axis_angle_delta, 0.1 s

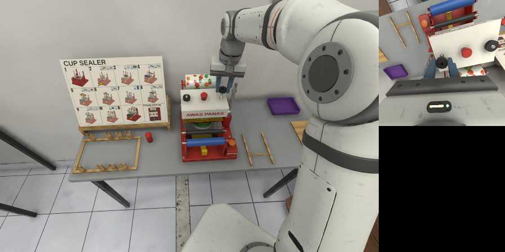R 458 388 297, 0 1 -100, -52 85 1, 28. Base. Head 36 53. Camera -17 194 736, 48 35 -80, 59 -81 0

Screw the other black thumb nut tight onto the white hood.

position: 0.0 0.0 -1.1; rotation: -0.66 0.06 -0.75 0.1; gripper: 1.8
base: 0.0 0.0 0.0
